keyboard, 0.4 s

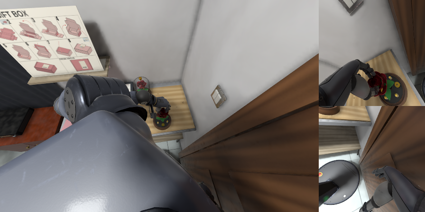R 183 730 -128, -34 90 -27, 60 43 68, 96, tips 15 -12 123, 21 106 124, 4 106 125, -13 107 122, -28 104 102. L 22 631 321, 0 100 0, -94 0 -35, 31, tips 15 -24 125, 24 -69 125, 7 -71 126, -10 -41 62, -21 -40 56. Base. Head 51 60. Camera 1623, 0 87 50, 100 0 0

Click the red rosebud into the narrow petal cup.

L> d1 r13 s1 middle 0 1 0 ring 0 0 3 little 0 0 2
